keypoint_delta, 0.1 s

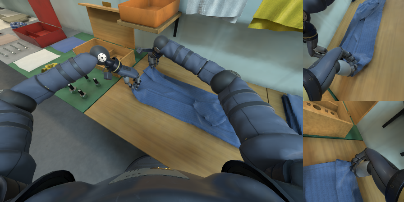R 2 419 579, -1 100 2, -27 -2 96, 0, tips 16 44 122, 21 57 125, 4 56 124, -13 53 122, -27 55 109. L -101 419 396, 0 100 0, -96 0 -27, 0, tips 16 -43 122, 21 -58 125, 4 -59 125, -12 -55 122, -28 -57 110. Base. Head -3 54. Camera 1292, 0 81 58, 100 0 0

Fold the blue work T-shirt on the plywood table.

R522481495496500513496497513t501509496i499491497m500499499r500501500l500500500 L509480482495500499503500501t500491497i499508497m500504498r500501500l500500500 E500500
